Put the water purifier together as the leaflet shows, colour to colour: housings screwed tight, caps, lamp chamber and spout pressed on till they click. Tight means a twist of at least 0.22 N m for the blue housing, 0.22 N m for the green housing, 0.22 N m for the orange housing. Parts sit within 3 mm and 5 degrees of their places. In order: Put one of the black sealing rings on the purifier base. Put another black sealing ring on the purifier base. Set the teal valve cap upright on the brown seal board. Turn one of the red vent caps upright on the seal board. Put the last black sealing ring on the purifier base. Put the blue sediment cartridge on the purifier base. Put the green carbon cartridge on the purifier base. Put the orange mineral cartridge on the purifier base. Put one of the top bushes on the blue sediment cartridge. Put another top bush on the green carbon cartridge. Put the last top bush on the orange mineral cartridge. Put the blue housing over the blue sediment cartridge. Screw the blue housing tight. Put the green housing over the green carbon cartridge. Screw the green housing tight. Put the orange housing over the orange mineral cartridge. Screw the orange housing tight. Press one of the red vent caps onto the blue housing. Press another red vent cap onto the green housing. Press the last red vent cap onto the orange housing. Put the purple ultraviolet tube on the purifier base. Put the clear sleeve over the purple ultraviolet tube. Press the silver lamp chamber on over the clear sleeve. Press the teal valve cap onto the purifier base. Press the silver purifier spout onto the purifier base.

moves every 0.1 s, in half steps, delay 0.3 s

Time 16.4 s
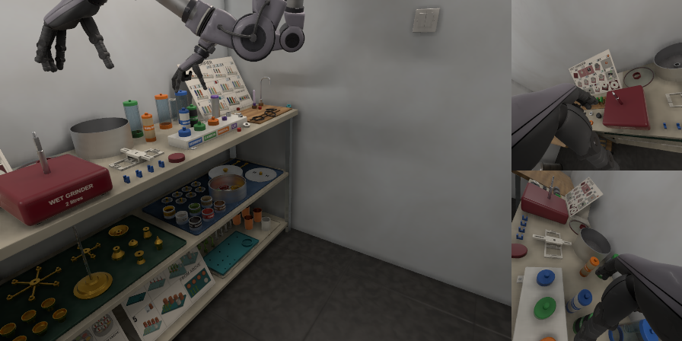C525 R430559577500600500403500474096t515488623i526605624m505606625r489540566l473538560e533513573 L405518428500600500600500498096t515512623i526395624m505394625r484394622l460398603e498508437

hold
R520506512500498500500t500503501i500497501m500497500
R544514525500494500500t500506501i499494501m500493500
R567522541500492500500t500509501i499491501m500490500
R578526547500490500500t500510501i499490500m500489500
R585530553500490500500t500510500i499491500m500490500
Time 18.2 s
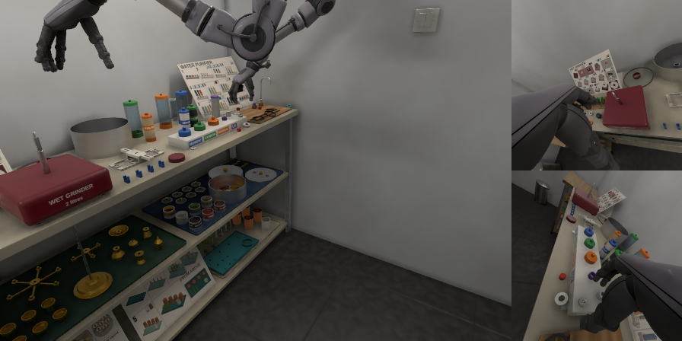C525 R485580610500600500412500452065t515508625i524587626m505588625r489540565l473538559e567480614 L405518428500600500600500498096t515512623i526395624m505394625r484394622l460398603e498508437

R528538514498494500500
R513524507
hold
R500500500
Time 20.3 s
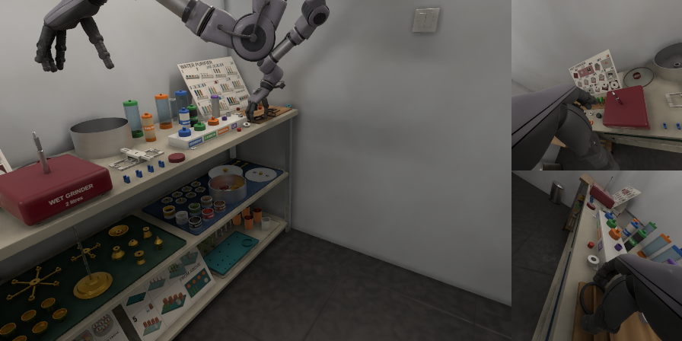C525 R499603618500600501416501445061t515510624i524588626m505585625r489540567l473538559e560491607 L405518428500600500600500498096t515512623i526395624m505394625r484394622l460398603e498508437

Rt500507500i500502500m500497499r500500498l500500499
Rt501512499i500500499m500494499r500500497l500500497
Rt501513499i500496500m500494499r500500497
R500498500i500495500m500492499r500500497
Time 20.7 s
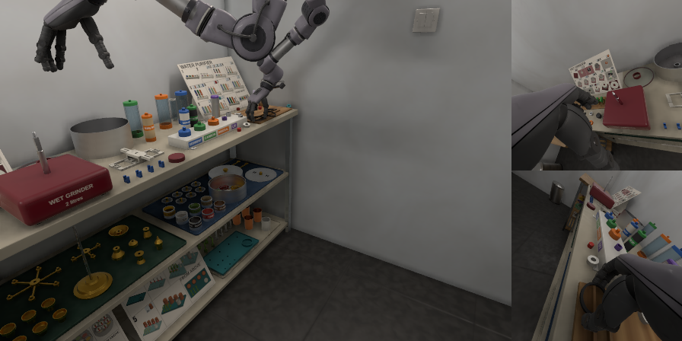C525 R499603618500600501416501445055t515511624i524581626m505583626r489540566l473538559e560491607 L405518428500600500600500498096t515512623i526395624m505394625r484394622l460398603e498508437

R500494500i500495500m500491499r500500497l500500498
R498476491r500500497l500500498
R492458478t500512499r500500497l500500498
R484448452500498500500r500501497l500501498
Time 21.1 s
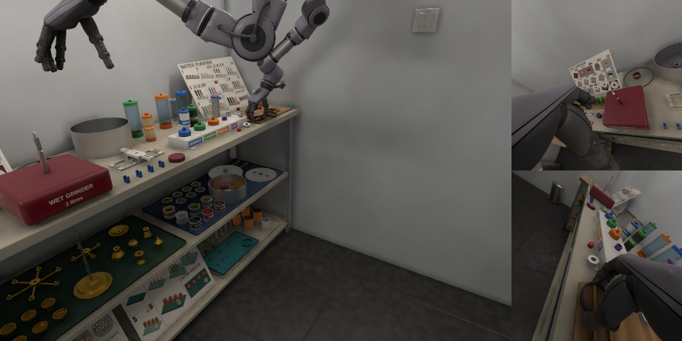C525 R499603618500600501416501445053t515514624i524582626m505582625r489540563l473538556e560491607 L405518428500600500600500498096t515512623i526395624m505394625r484394622l460398603e498508437

R473446425498496500500
R464448409r500501498l500501498
R458452407500496500500
R446460407
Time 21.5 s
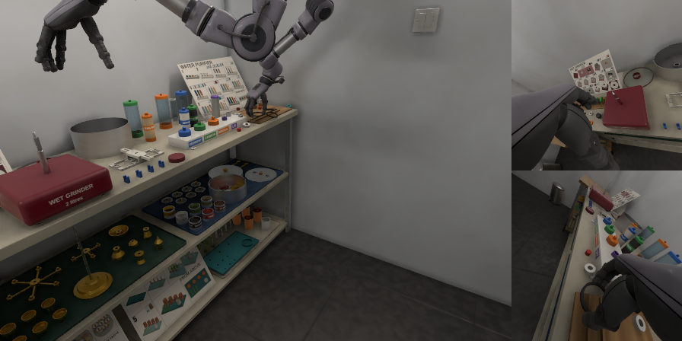C525 R498595614501600501417501445053t515514625i524581625m505582626r489540559l473538554e566486609 L405518428500600500600500498096t515512623i526395624m505394625r484394622l460398603e498508437

R435470411500496502500t501512499r500501499l500501499
R425480419500496502500
R418488426500496500500
R410494430500496500500
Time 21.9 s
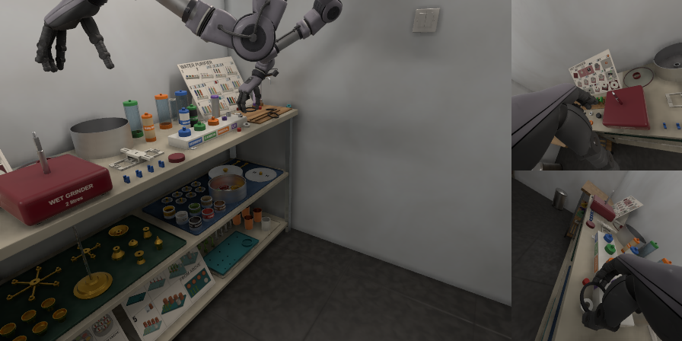C525 R489585595501600500418501443053t515514625i524581625m505582626r488541557l473539552e572489602 L405518428500600500600500498096t515512623i526395624m505394625r484394622l460398603e498508437

R408498432
R410500434500496500500
R408500434500496500500
R406500433500496500500
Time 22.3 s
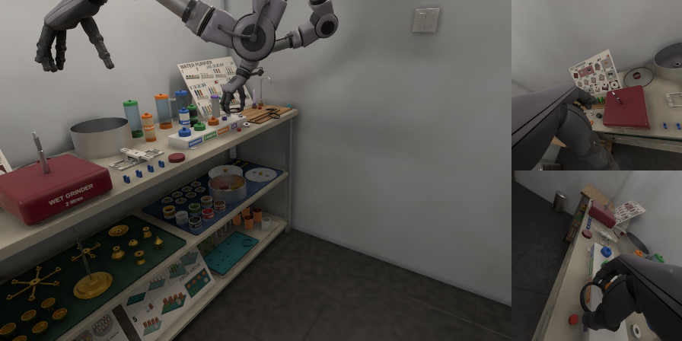C525 R472583578500600500420501440053t515514625i524581625m505582626r488542556l472540551e564503586 L405518428500600500600500498096t515512623i526395624m505394625r484394622l460398603e498508437

R408500434500496500500
R406500431
R408502434500496500500
R413510437
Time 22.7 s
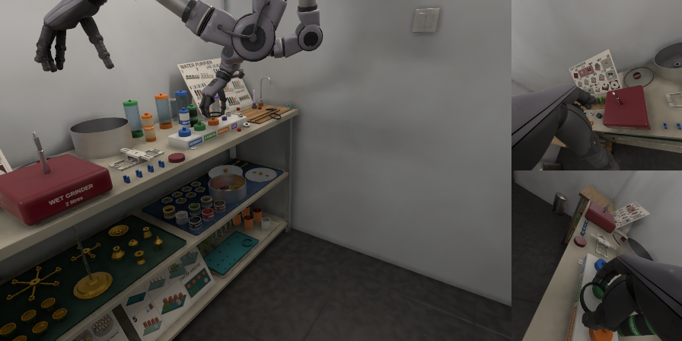C525 R453583565501600500421501438053t515514625i524581625m505582626r488542556l472540551e547513569 L405518428500600500600500498096t515512623i526395624m505394625r484394622l460398603e498508437

R426518446502496500500
R451528463
R472534480
R491526494500500502500
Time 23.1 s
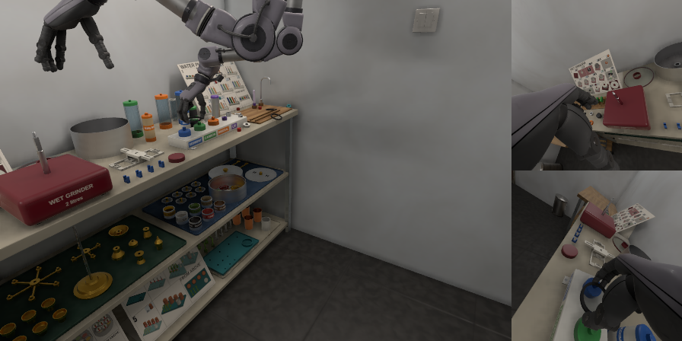C525 R434584551501600500423501436053t515514625i524581625m505582626r488542556l472540551e527515555 L405518428500600500600500498096t515512623i526395624m505394625r484394622l460398603e498508437

R498508498
hold
hold
hold
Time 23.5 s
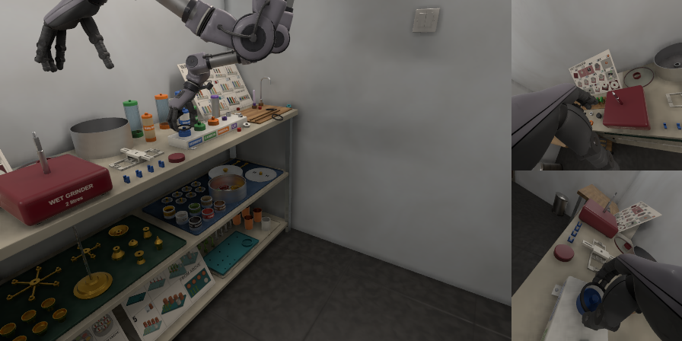C525 R426589545501600500424501435053t515514625i524581625m505582626r488542556l472540551e517513550 L405518428500600500600500498096t515512623i526395624m505394625r484394622l460398603e498508437

hold
hold
hold
hold
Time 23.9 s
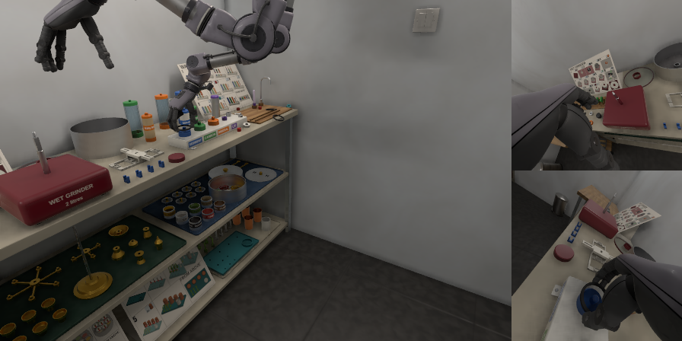C525 R426589545500600500424500435053t515514625i524581625m505582626r488542556l472540551e517513550 L405518428500600500600500498096t515512623i526395624m505394625r484394622l460398603e498508437

Rt502512499r500501499l500501499
hold
hold
R501504504497500495500
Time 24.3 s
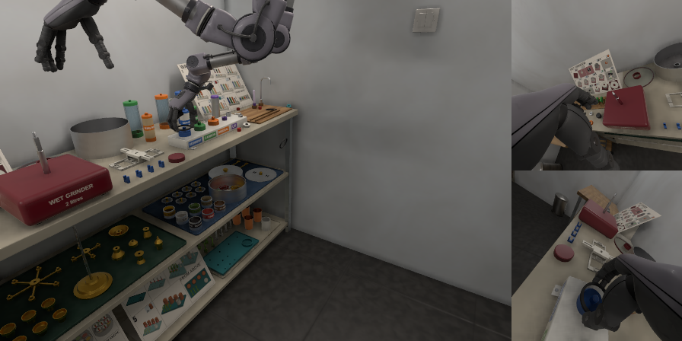C525 R426589545500600500424500435053t515514625i524581625m505582626r488542556l472540551e517513550 L405518428500600500600500498096t515512623i526395624m505394625r484394622l460398603e498508437

R501508506495500493500
R501510506495500493500
R500510500
R500514500
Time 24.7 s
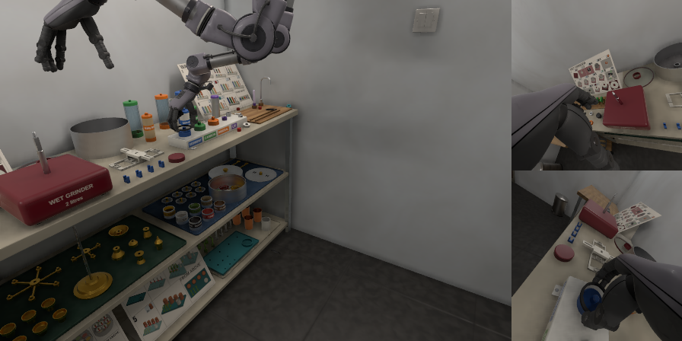C525 R427590546501600499424501435053t516514625i524581625m505582626r488543555l472541550e517513551 L405518428500600500600500498096t515512623i526395624m505394625r484394622l460398603e498508437

R500516500
R502518500
R502516500
R502510500t500511498
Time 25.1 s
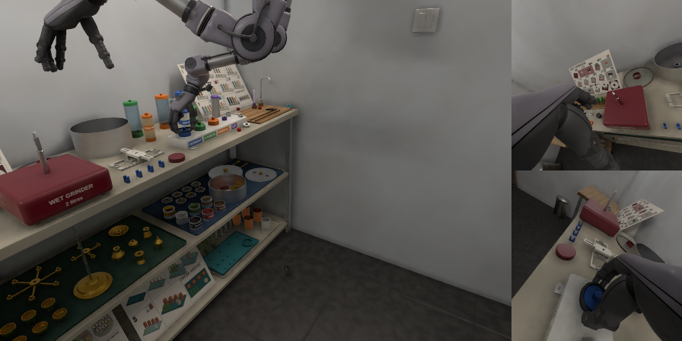C525 R427592546504600497424502435053t516514625i524581625m505582626r488543555l472541550e514513552 L405518428500600500600500498096t515512623i526395624m505394625r484394622l460398603e498508437

hold
hold
hold
hold
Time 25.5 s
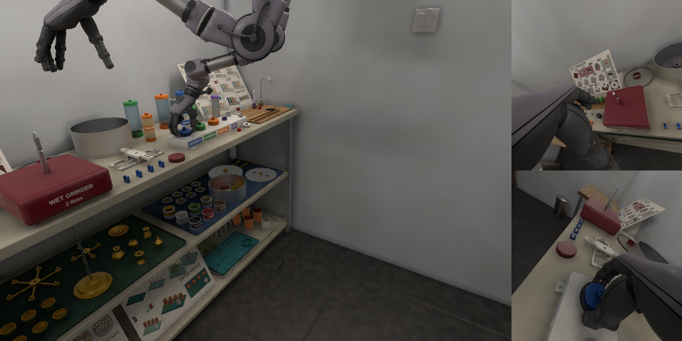C525 R427595546504600497424501435053t516514625i524581625m505582626r488543555l472541550e513512552 L405518428500600500600500498096t515512623i526395624m505394625r484394622l460398603e498508437

hold
hold
hold
R500500500500500500500
